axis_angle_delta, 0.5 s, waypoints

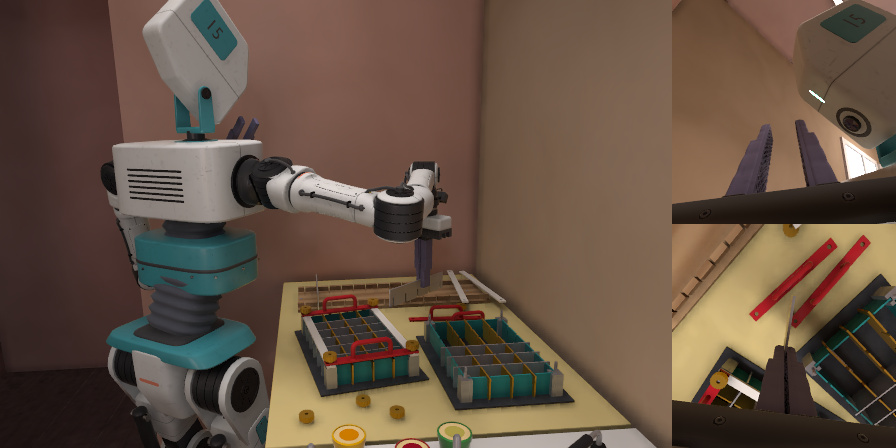R 288 -487 947, 1 0 -100, -35 -94 0, 1. L 233 -26 1330, -14 -65 74, -92 36 14, 30. Base. Camera -838 -883 1347, 85 48 -21, 48 -87 -3

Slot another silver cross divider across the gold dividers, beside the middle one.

right position: -6.8 -16.3 -1.9; rotation: 0.00 0.00 -1.00 30.6; gripper: 0.0
left position: 0.0 0.0 0.0; rotation: -0.66 0.74 0.12 0.1
base: 0.0 0.0 0.0
